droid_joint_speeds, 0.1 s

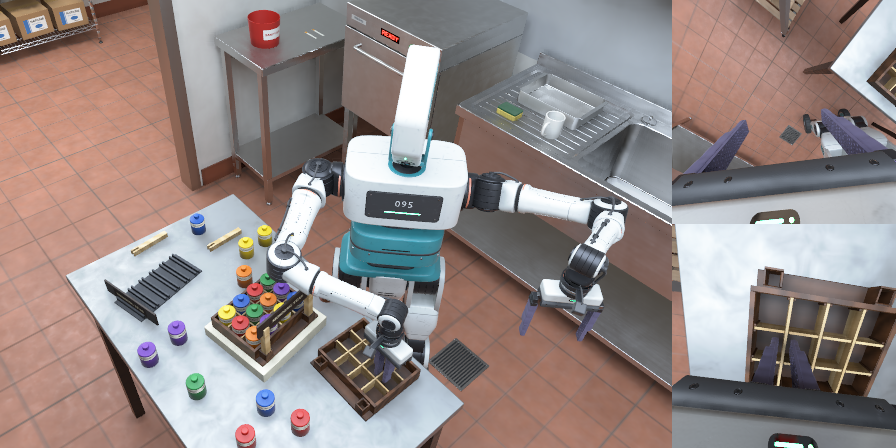R joints 85 14 -95 86 -94 84 -64, 463 -17 40, 0 0 -100, -69 -72 0, 20. L joints 116 66 -96 98 103 -106 32, 433 378 249, 0 0 -100, -1 -100 0, 128. Torso joints 395. Base. Camera 1325 -121 1406, -72 -4 -69, -9 100 4

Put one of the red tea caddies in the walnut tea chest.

[0.23, 0.04, 0.16, 0.05, 0.21, 0.23, -0.01, 0.67, 0.00, 0.00, 0.00, 0.00, 0.00, 0.00, 0.00, 0.00, 0.000, 0.000, 0.000, 0.00]
